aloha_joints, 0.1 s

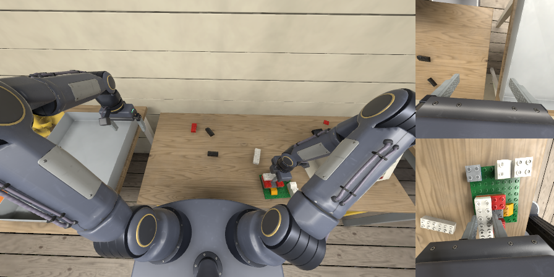R joints 25 41 -5 124 -69 16 -57, 328 -327 70, 0 -1 -100, -100 -9 0, 30. L joints 1 18 -14 98 -17 60 -6, 437 344 308, 0 0 -100, 0 100 0, 110. Torso joints 574. Base. Camera 43 2 835, 55 1 -83, 2 -100 0
[0.017, 0.320, -0.251, 1.707, -0.301, 1.055, -0.112, 1.00, 0.440, 0.708, -0.080, 2.157, -1.201, 0.277, -0.997, 0.28, 0.574, 0.000, 0.000, 0.000]

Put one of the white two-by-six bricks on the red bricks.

[0.017, 0.320, -0.251, 1.707, -0.301, 1.055, -0.112, 1.00, 0.451, 0.715, -0.072, 2.153, -1.195, 0.275, -1.007, 0.38, 0.574, 0.000, 0.000, 0.000]
